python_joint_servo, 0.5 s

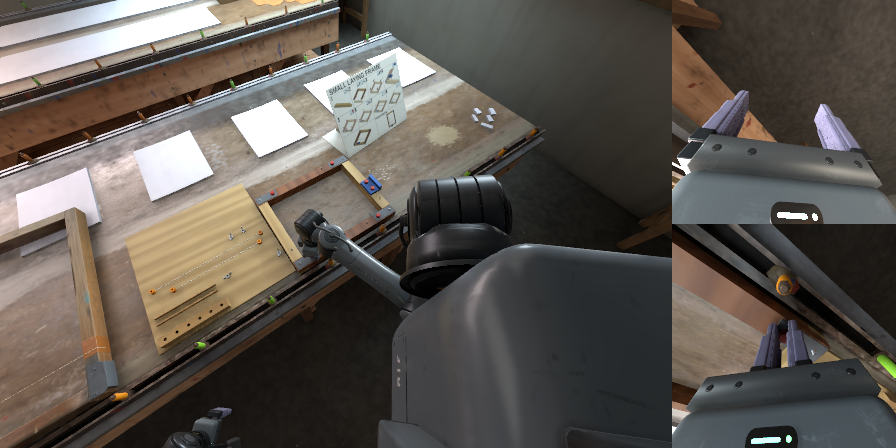R joints -16 -9 31 113 1 -95 -30, 281 -401 836, 0 0 -100, 5 100 0, 14. L joints 9 -2 -15 77 -7 -86 22, 463 128 783, 0 0 -100, 0 100 0, 94. Torso joints 537. Base. Head -83 60. Camera 168 -66 1654, 6 -49 -87, -99 -12 0
right.servo_j([-0.272, -0.165, 0.542, 1.964, 0.009, -1.650, -0.522])
right.gripper.move(0.014)
left.servo_j([0.149, -0.030, -0.258, 1.346, -0.123, -1.496, 0.381])
left.gripper.move(0.094)
torso.move(0.537)
base.move(0.000, 0.000, 0.000)
head.move(-1.451, 1.052)

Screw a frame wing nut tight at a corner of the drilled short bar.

right.servo_j([-0.265, -0.163, 0.544, 1.983, -0.002, -1.676, -0.539])
right.gripper.move(0.013)
left.servo_j([0.150, -0.030, -0.258, 1.344, -0.123, -1.496, 0.382])
